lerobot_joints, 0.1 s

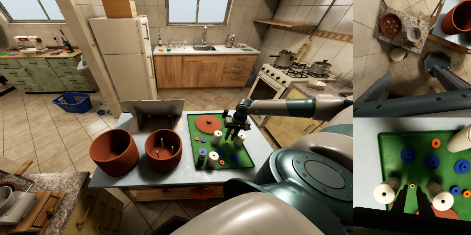R joints 84 96 -111 116 -102 65 -119, 351 -582 59, 0 0 -100, 62 78 0, 28. L joints 12 122 9 114 128 -96 25, 366 482 501, 0 0 -100, 0 -100 0, 128. Torso joints 819. Base. Head -31 43. Camera 124 -43 690, 63 -37 -68, -51 -86 0
{"right_j1.pos": 83.7, "right_j2.pos": 95.5, "right_j3.pos": -110.8, "right_j4.pos": 115.5, "right_j5.pos": -101.6, "right_j6.pos": 65.5, "right_j7.pos": -119.0, "right_grip.pos": 22, "left_j1.pos": 12.5, "left_j2.pos": 121.8, "left_j3.pos": 8.9, "left_j4.pos": 114.2, "left_j5.pos": 127.9, "left_j6.pos": -95.7, "left_j7.pos": 25.3, "left_grip.pos": 100, "t1.pos": 819.3, "forward.pos": 0.0, "left.pos": 0.0, "turn_left.pos": 0.0, "pan.pos": -30.8, "tilt.pos": 43.1}

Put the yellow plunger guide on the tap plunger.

{"right_j1.pos": 83.6, "right_j2.pos": 95.2, "right_j3.pos": -110.7, "right_j4.pos": 115.5, "right_j5.pos": -101.6, "right_j6.pos": 65.5, "right_j7.pos": -118.8, "right_grip.pos": 22, "left_j1.pos": 12.5, "left_j2.pos": 121.8, "left_j3.pos": 8.9, "left_j4.pos": 114.2, "left_j5.pos": 127.9, "left_j6.pos": -95.7, "left_j7.pos": 25.3, "left_grip.pos": 100, "t1.pos": 819.3, "forward.pos": 0.0, "left.pos": 0.1, "turn_left.pos": 0.0, "pan.pos": -30.8, "tilt.pos": 43.1}
